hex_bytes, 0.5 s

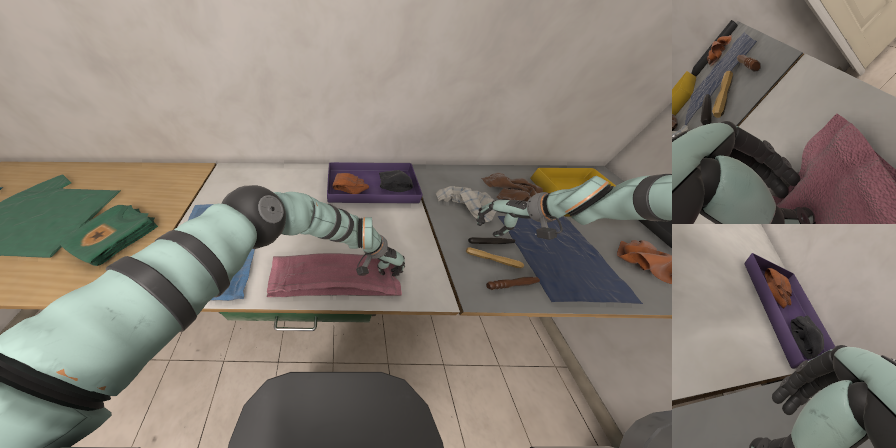R 412 461 393, -1 100 3, -51 -3 86, 32, tips 13 17 104, 17 61 105, 3 62 105. L 158 600 335, 1 100 0, -100 1 -2, 19, tips 12 -22 104, 18 -55 106, 4 -54 105. Base. Head 0 45. Camera 1437, 0 75 66, 100 0 0

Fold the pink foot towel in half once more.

8008008008008008009A98008008008008008008008008007FC83D804800800800FFF8057C08018018647FA801853800800800800800800
